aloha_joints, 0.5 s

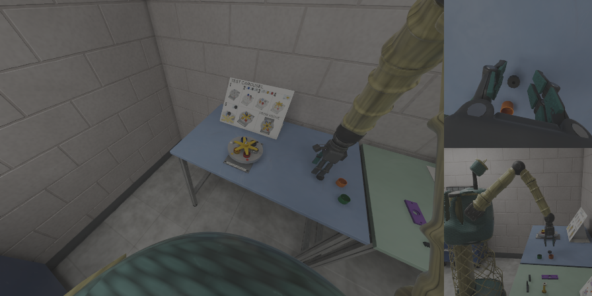R joints 136 -7 -11 110 33 -30 62, 707 -260 876, 3 5 -100, 100 -9 2, 54. Torso joints 615. Camera 126 27 1466, 66 24 -71, 34 -94 0
[2.368, -0.119, -0.198, 1.917, 0.584, -0.518, 1.081, 0.48, 0.615]

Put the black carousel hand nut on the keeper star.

[2.312, -0.108, -0.235, 1.896, 0.543, -0.499, 1.045, 0.48, 0.615]
